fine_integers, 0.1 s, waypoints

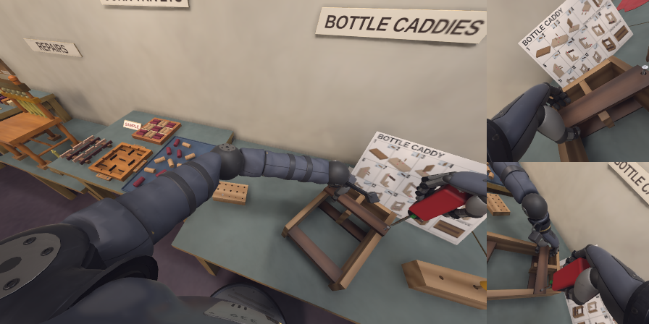R 461 -336 316, 10 4 -99, 84 54 10, 33, tips -2 22 122, 22 67 124, 6 73 125, -12 73 122, -27 68 109. L 570 -210 127, 1 -11 -99, -84 54 -7, 54, tips 15 -12 124, 21 -81 126, 4 -81 125, -13 -82 122, -28 -84 109. Base. Head 20 47. Camera 126 26 672, 64 23 -73, 34 -94 0
46077,-33564,31581,14729,26915,1219,3324,-195,2167,12185,2223,6687,12415,569,7296,12500,-1199,7262,12207,-2742,6833,10938,57013,-21031,12716,14776,-27181,1650,5439,1524,-1201,12440,2117,-8131,12552,416,-8149,12545,-1253,-8163,12199,-2776,-8351,10943,0,0,0,3462,8202

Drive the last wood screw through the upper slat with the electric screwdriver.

46028,-33522,31699,14748,26970,1084,1725,956,5535,11221,2011,4943,11863,588,6050,12050,-1170,7104,12185,-2735,6876,10936,56980,-21073,12754,14922,-27104,1679,4206,1524,-2201,12440,2117,-7231,12552,416,-7249,12545,-1253,-7263,12199,-2776,-7551,10943,2,0,-3,3429,8202
